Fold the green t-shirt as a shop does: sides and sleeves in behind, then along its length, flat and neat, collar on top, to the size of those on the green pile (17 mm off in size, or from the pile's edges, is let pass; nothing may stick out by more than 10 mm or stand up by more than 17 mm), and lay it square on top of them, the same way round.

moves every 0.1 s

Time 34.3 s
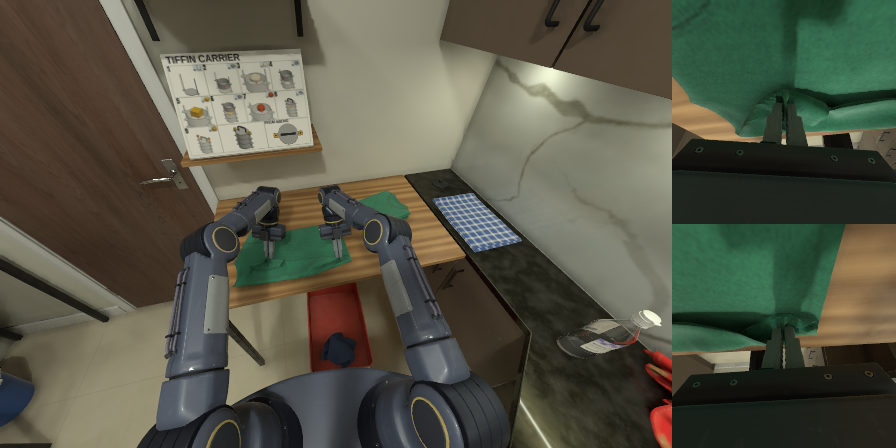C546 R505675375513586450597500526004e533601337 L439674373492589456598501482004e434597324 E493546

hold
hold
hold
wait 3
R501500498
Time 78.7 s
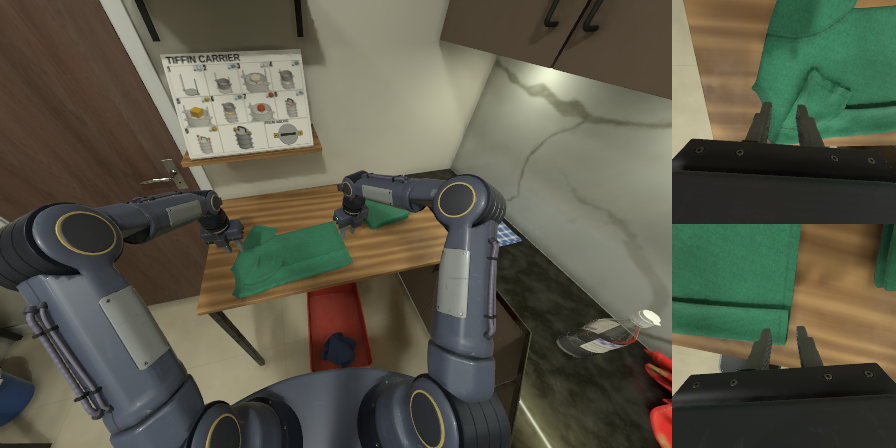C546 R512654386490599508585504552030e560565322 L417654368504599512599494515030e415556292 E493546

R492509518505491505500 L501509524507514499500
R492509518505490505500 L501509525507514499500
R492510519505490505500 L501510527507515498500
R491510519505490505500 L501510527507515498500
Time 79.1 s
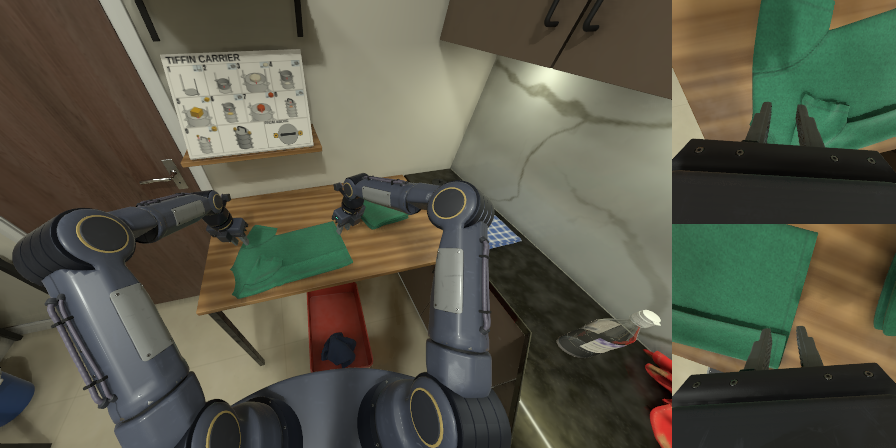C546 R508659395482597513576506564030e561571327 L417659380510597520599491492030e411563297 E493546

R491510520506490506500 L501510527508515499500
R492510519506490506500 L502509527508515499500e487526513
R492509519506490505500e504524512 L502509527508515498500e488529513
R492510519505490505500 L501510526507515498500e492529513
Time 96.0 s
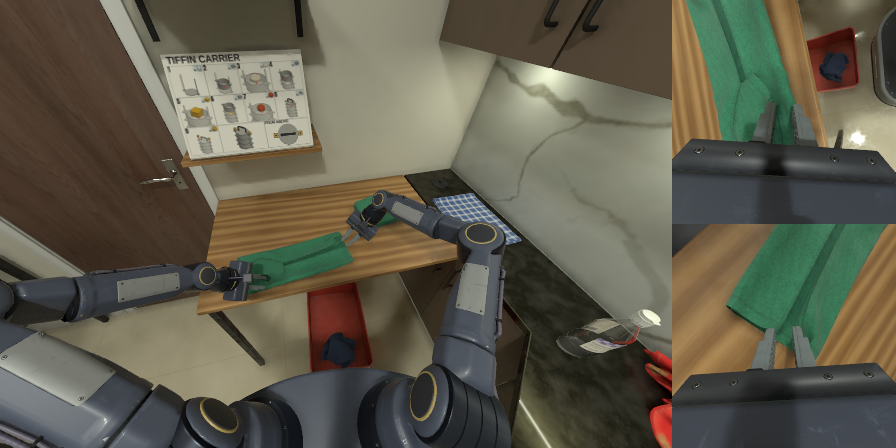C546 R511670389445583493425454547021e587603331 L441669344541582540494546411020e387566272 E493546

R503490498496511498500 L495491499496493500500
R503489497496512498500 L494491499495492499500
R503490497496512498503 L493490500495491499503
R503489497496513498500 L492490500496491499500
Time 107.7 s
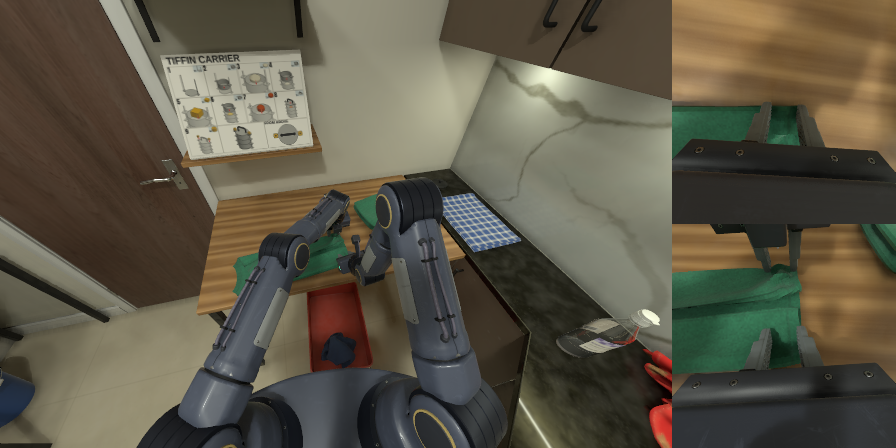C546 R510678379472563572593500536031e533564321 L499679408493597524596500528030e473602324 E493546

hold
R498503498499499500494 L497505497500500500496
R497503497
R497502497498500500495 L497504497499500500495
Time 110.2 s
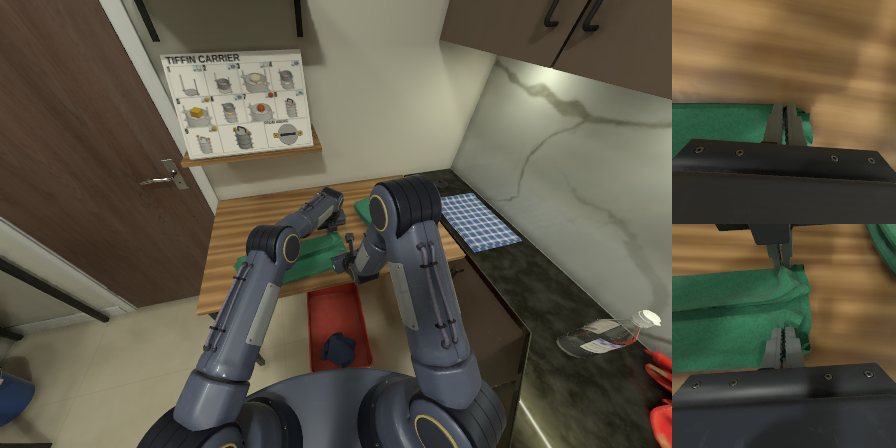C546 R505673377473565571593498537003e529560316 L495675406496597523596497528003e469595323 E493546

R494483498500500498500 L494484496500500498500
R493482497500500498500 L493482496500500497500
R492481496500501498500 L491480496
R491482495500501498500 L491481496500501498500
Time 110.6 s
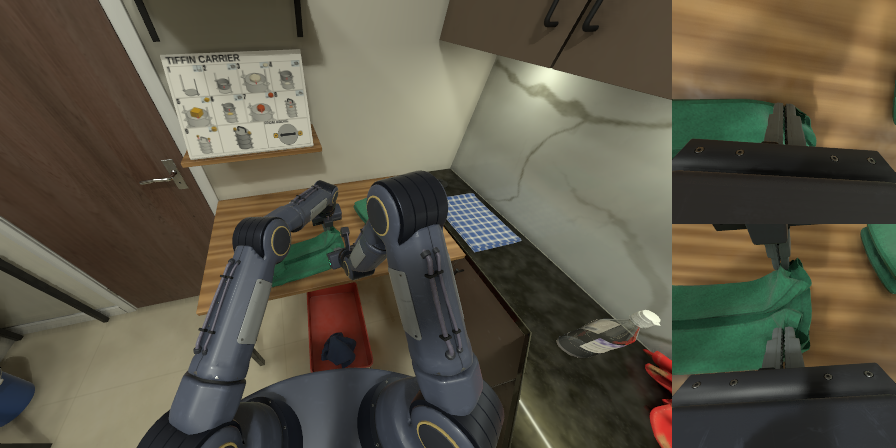C546 R502666376475566571593496536003e527554309 L492668405499597523596495527002e465588322 E493546

R490481496500500497500 L491482496500501497500
R490482496500500497500 L490482496500500497500
R490483496500500498500 L490483495500500498500
R489483495500500498500 L489483495500500498500
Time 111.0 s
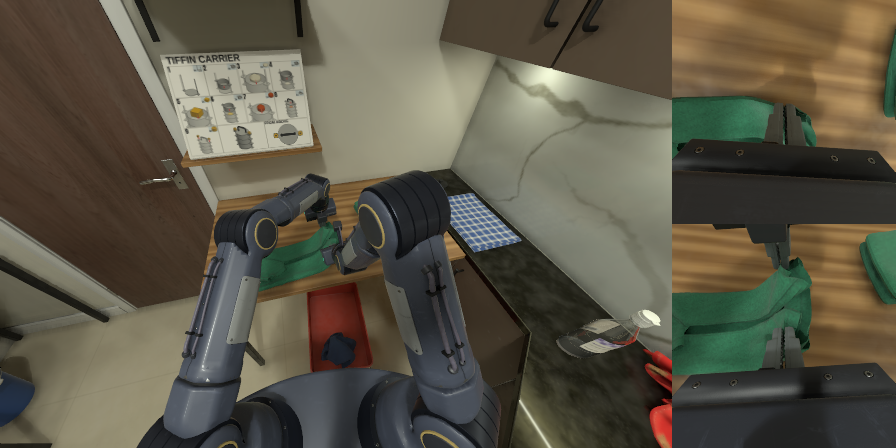C546 R498658374478567571593492537003e523549300 L488660403503597523596491527002e459581320 E493546

R487483495500500498500 L488483495500500498500
R487484495501500497500 L487484494500500497500
R487485495501500497500 L487485494499501497500
R486485494500501498500 L486485494499501498500
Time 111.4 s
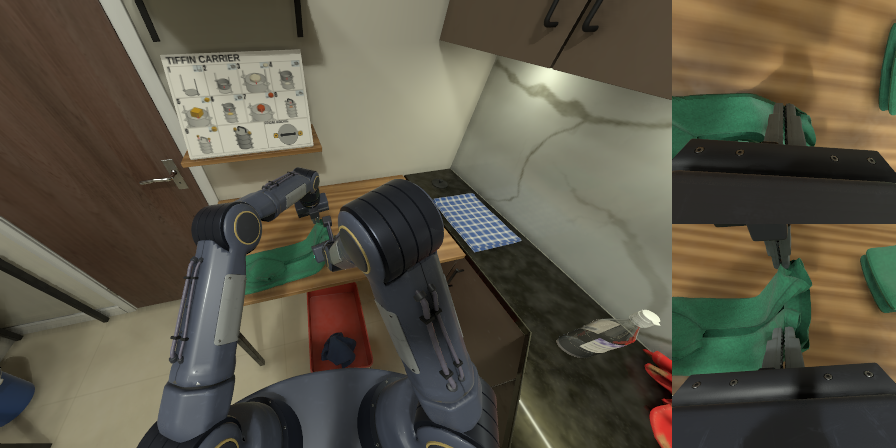C546 R492652372480567571592489536003e517546291 L482653402507597522596487526002e453575318 E493546

R486486494500501498500 L486486494500500498500
R486487494500500497500 L486486494500500497500
R485487494500500497500 L485487494500500497500
R484488493500500498500 L485489493500501498500
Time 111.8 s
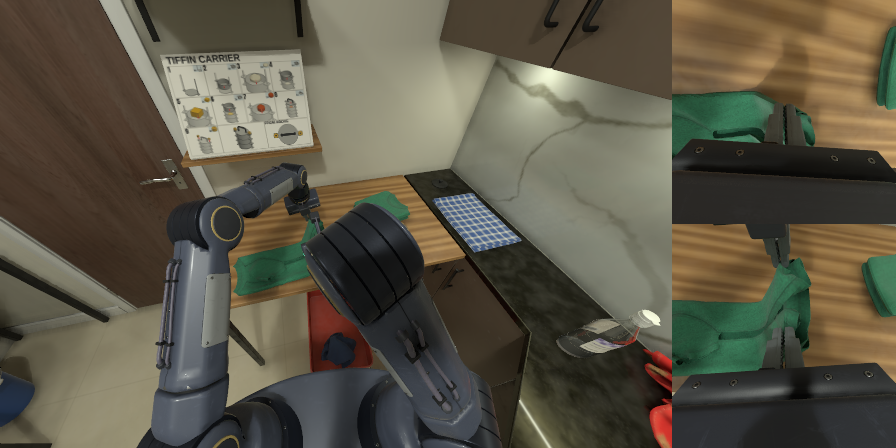C546 R486646370483568571592485536003e509546280 L476648399511597523595484526002e447570315 E493546

R484489493500500498500 L485489493500501498500
R484489493500500498500 L484489493500500497500
R484491493500500497500 L484491493500500497500
R483492493 L483492493500500498500
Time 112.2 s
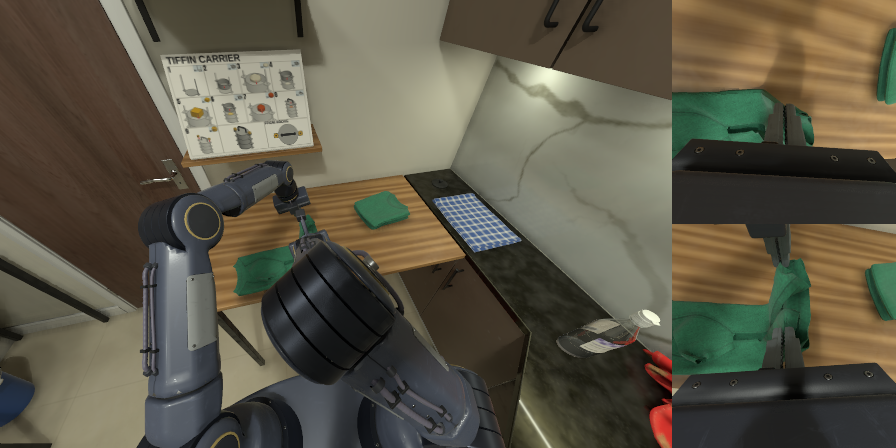C546 R479642368485569571591482536003e501548270 L469644397514596522595480525002e440566311 E493546

R483493493500500498500 L484493493500500498500
R483493493500500497500 L484493493500501498500
R484495493 L483494493500501498500
R483496493501500498500 L482495492499500497500
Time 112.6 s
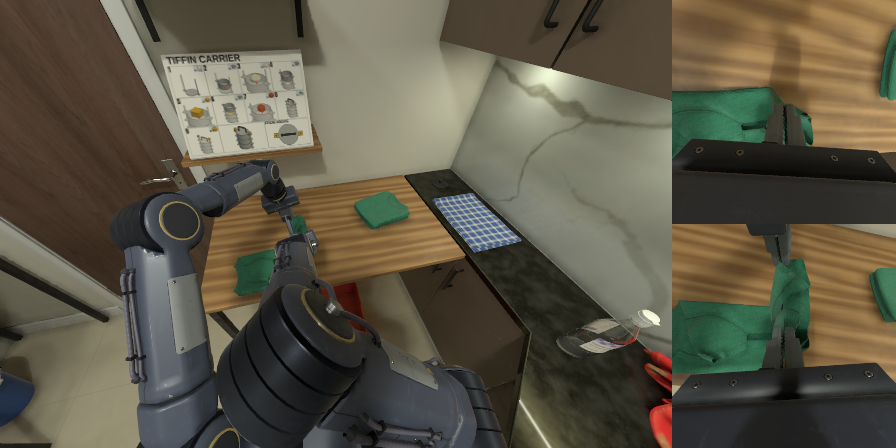C546 R471640365488570571591480536003e493553261 L461642394518596522594477525002e434563308 E493546

R483496493501500498500 L483496493500500497500
R484497493500500497500 L484497493500500498500
R490498495 L490498495500500499500
hold
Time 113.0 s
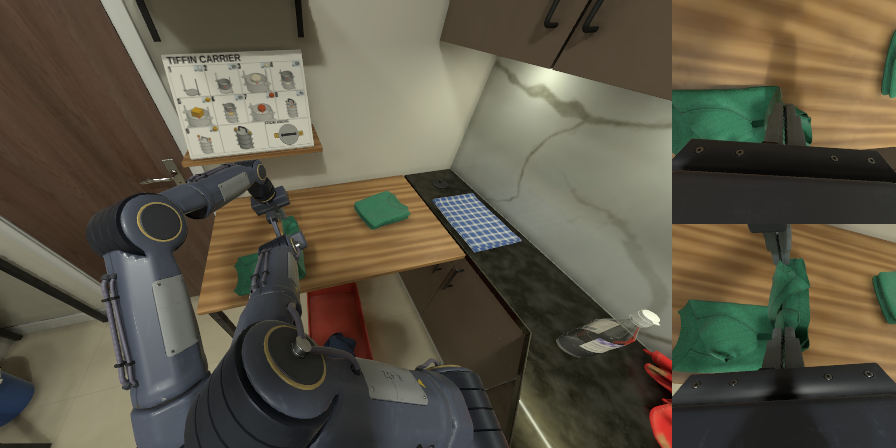C546 R466639363490570571590476536003e488558255 L455641392520595522593474525002e429562306 E493546

hold
hold
hold
hold
R502499499 L502499500
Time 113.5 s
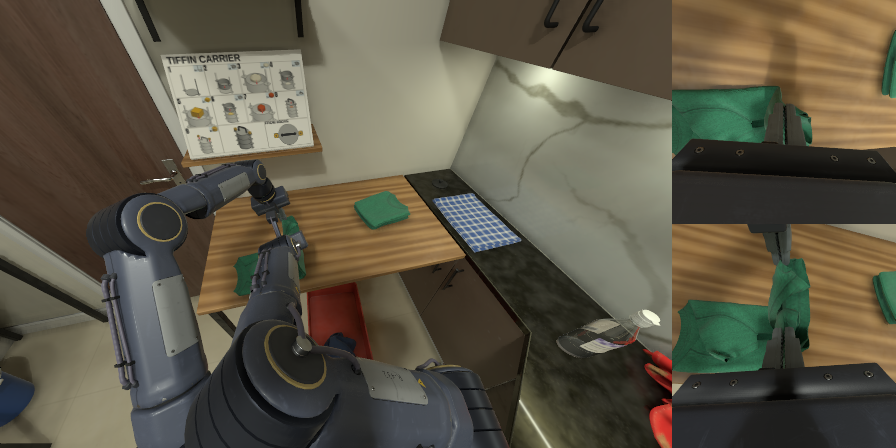C546 R466639363490570571590477536003e488558255 L456641392520595522593475525002e429562305 E493546

R503499499
hold
hold
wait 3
Re506494507
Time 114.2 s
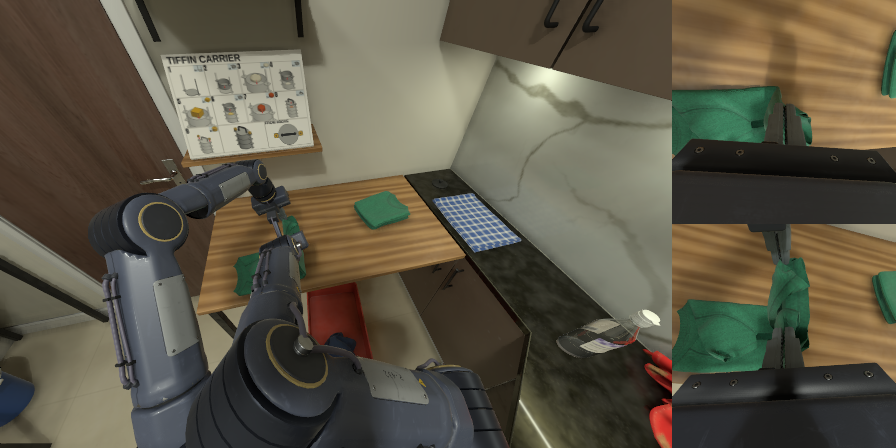C546 R466639363490570571590477536003e488558255 L456641392520595522593475525002e429562306 E493546

Re509491511
Re509491510
R501499499e508493510
Re508493510
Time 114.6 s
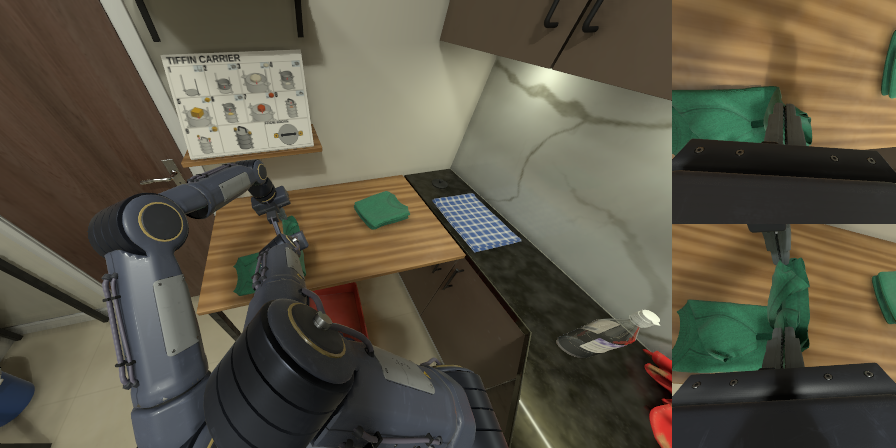C546 R466639363490570571590476536003e492554259 L456641392520595522593475525002e429562306 E493546

Re508494509
Re508494509
Re508494510
Re509494511 L501499499
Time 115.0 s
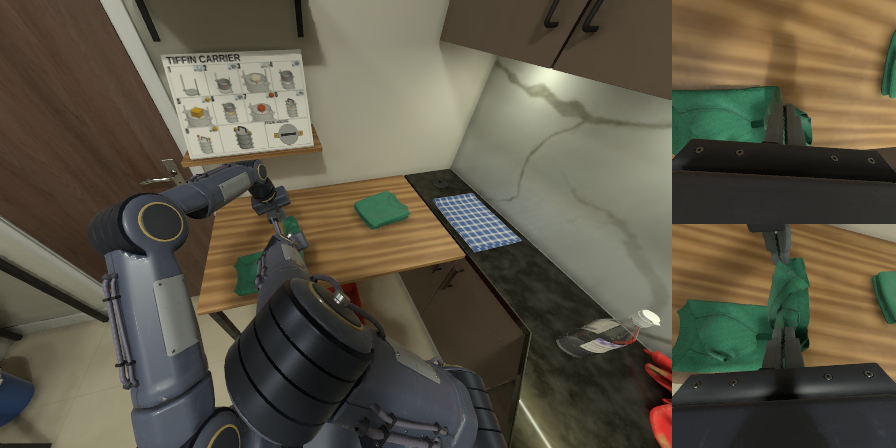C546 R466639363490570571590477536003e496551262 L456641392520595522593475525002e429562306 E493546

Re509494511
Re510494512
Re510494513
Re512494514
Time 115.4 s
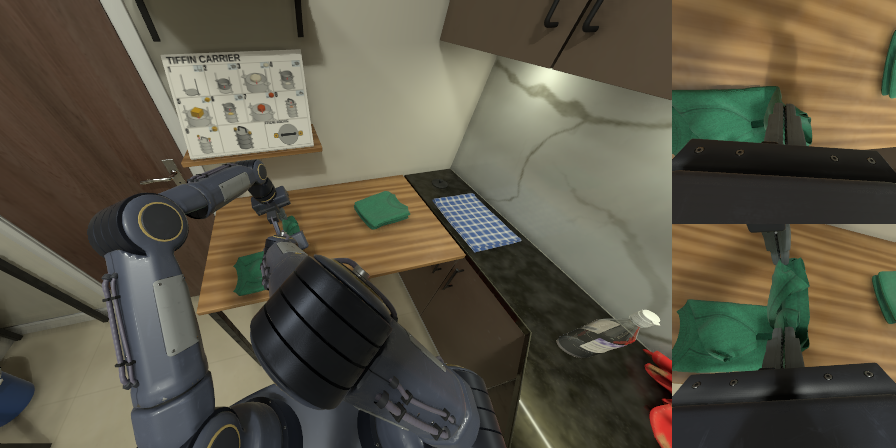C546 R466639363490570571590477536003e500548267 L456641392520595522593475525002e429562306 E493546

R501500499e513494516
Re515494518
Re514495517
hold
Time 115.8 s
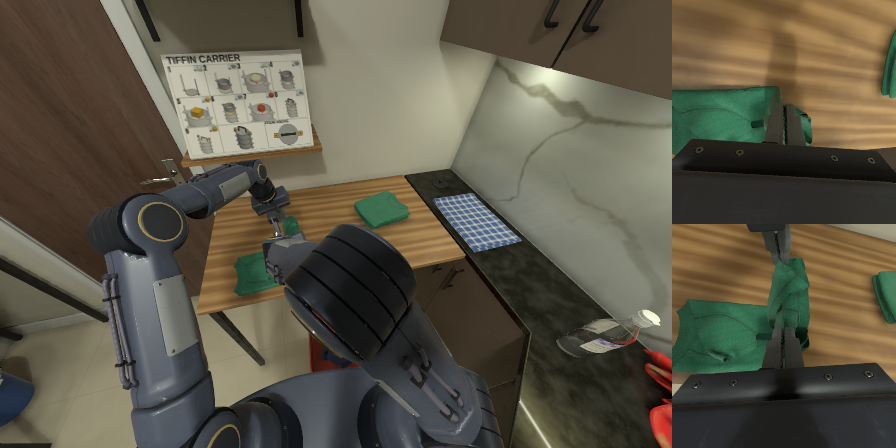C546 R466639363490570571590477536003e506546273 L456641392520595522593475525002e429562306 E493546

hold
hold
hold
hold
R497500498500500499500 L497500498501500498500
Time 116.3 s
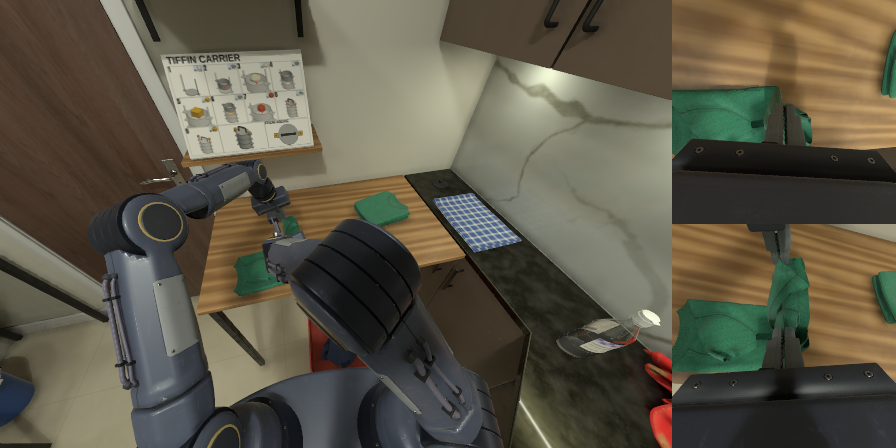C546 R466639363490570571590477536003e506545274 L456641392520595522593475525002e429562306 E493546

R493501496501500497500 L493501496501500497500
R490503495501501496500 L491502495501501496500
R489503495501501496500 L490503495501501495500
R488504495501500495500 L489504495501500494500
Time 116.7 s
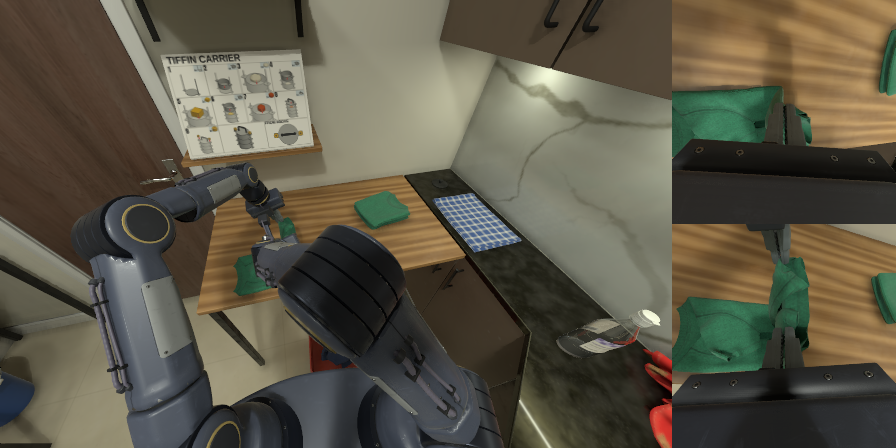C546 R462640361494569572589472535003e503548274 L452642391526594523592469524002e424562304 E493546

R488505494501500495500 L488504494501500494500
R487505494502500494500 L487505494502501494500
R486505494502500494500 L487505494502501494500
R487507494502500494500 L486506494501500493500
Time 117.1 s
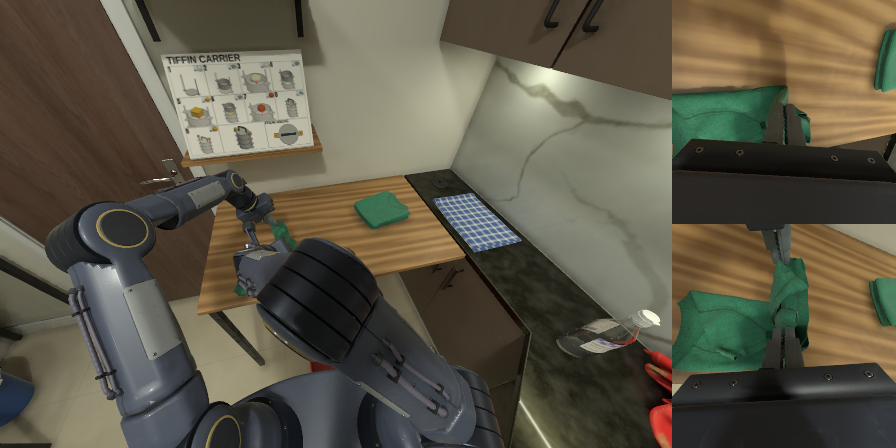C546 R456643359500568573586463534003e498552273 L446645389535590525589460522002e417563301 E493546

R487508494502500494500 L486507494501500493500
R486508494502500493500 L487508494502501493500
R485508493501501493500 L487508494502501492500
R486509493501501494500 L486508493502501492500
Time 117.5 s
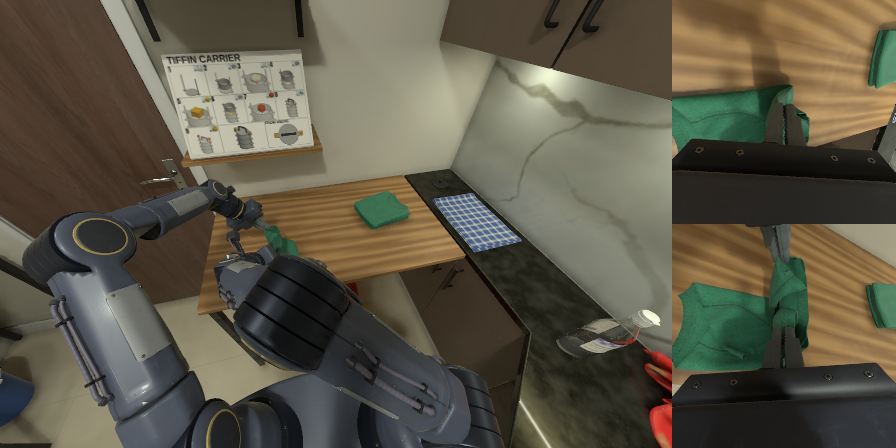C546 R449647357507566575582454533003e491558273 L440648387545585527584450521002e408567299 E493546

R486510494502500493500 L486509493502501492500
R486510494502500493500 L487510494502500492500
R486511494502500493500 L487511494502500492500
R487511495502500493500 L488511494502501493500
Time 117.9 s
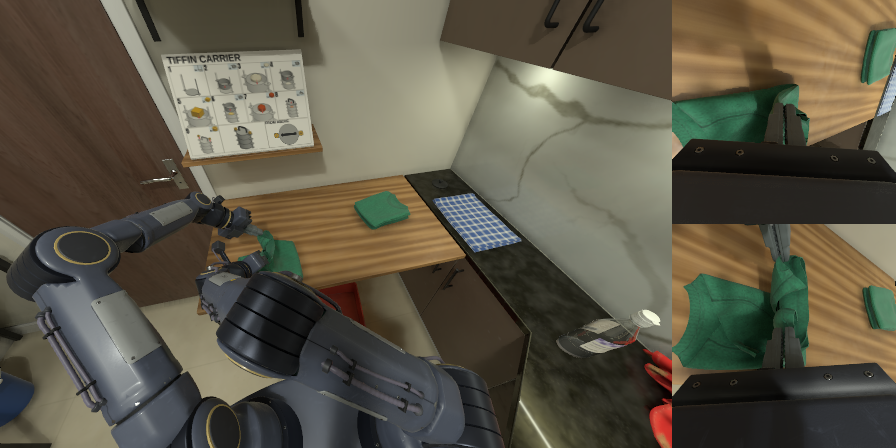C546 R443652355514563576577445531003e484566273 L433653384555579529577439518002e400572296 E493546

R488512494502500493500 L488511495502501493500
R489513494502500493500 L488512495501501492500
R489513495502500493500 L489512495501500492500
R489512496502501493500 L490512495502500493500
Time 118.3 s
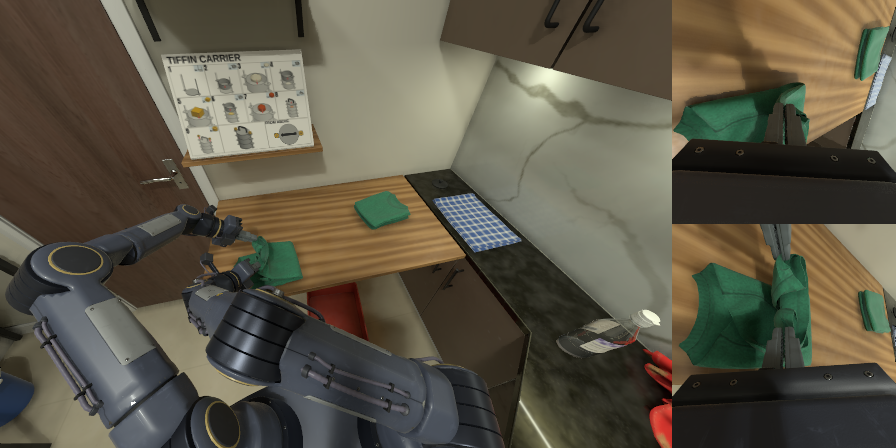C546 R437657353521559578571436530003e478575273 L428658382564571529570431516002e393580295 E493546

R490513495502501494500 L491512495502501493500
R491513496502500494500 L491512495502501493500
R492512496501500494500 L492512496502500493500
R493512496501500494500 L493512496501500494500
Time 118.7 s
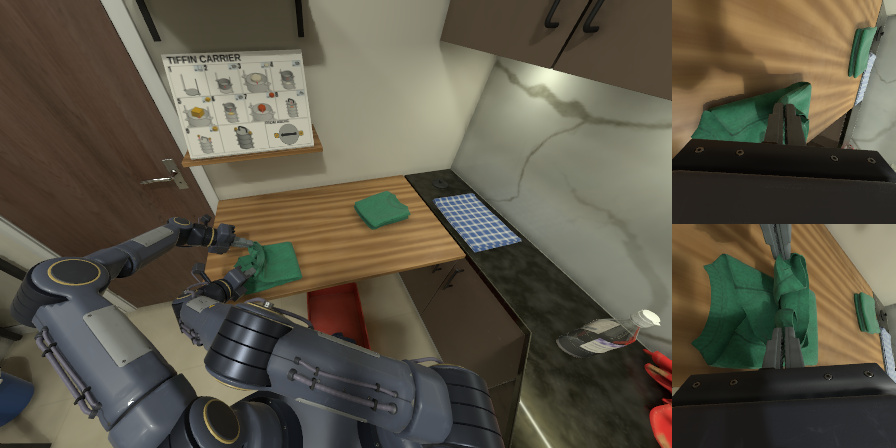C546 R433663351527555579565429527003e473586273 L424664381571563531563423514002e387589294 E493546

R493512496501500495500 L493511496501500494500
R494511497502500495500 L494510497502501495500
R494510497502500495500 L495509497502500495500
R495509497501500496500 L496508497501500496500
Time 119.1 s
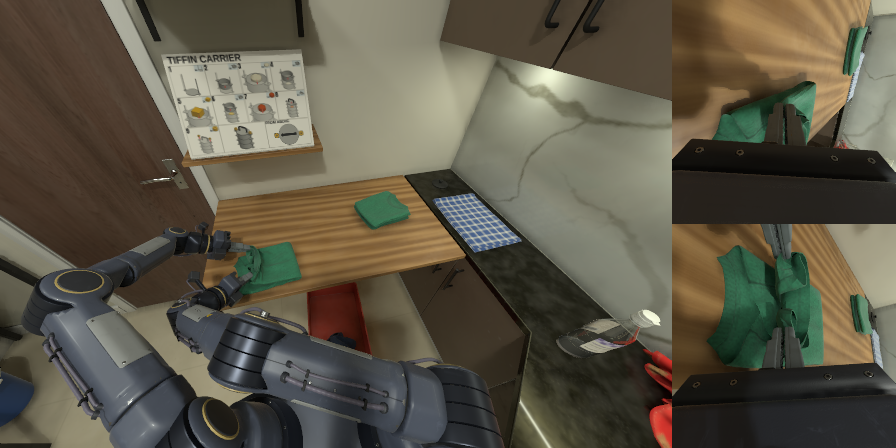C546 R429668350532551580559423526003e470596273 L421669379576557532556418512002e384596293 E493546

R497508498501500497500 L496507497500500497500
L499504498500500498500
R501500499 L501501499
hold
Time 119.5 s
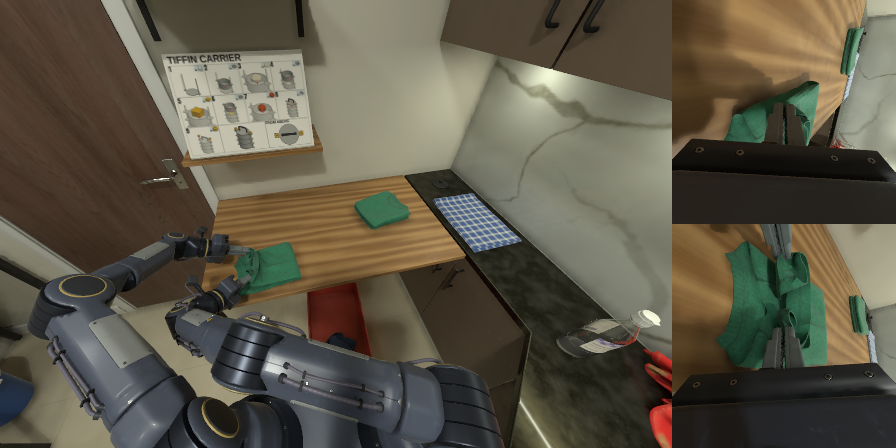C546 R428671350533549580557421525003e469600274 L419671379578554532553416511002e383600293 E493546

hold
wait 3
R501499499500500500511 L500499499500501500512
R500499499500500500517 L500499499500501500518
hold
